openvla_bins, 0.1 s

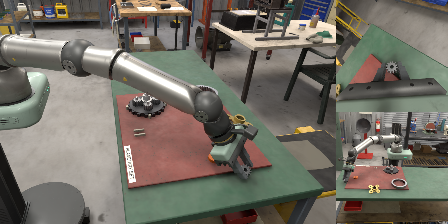R 213 157 690, 54 75 38, -54 65 -54, 32. Camera 525, 4 -84 -54

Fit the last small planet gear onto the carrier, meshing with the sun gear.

125 121 124 128 128 128 0
